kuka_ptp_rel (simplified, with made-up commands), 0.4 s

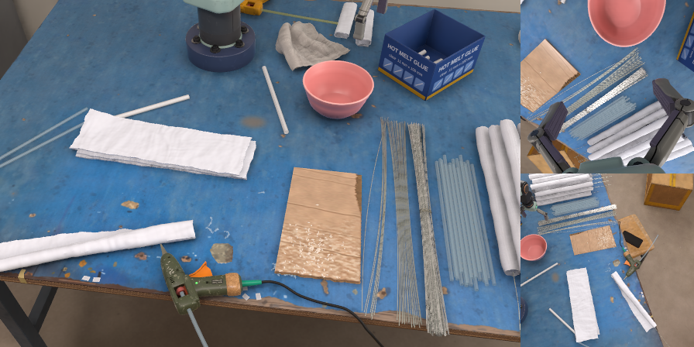R joints 9 25 -8 88 -8 66 -8, 399 -101 261, 1 0 -100, 1 100 0, 89. Camera 656 -923 786, -34 58 -74, 86 51 0

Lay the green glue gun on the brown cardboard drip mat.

PTP_REL {A1 7.05, A2 -0.02, A3 -6.35, A4 6.70, A5 -1.49, A6 -11.49, A7 -7.09}
GRIP(50.2)
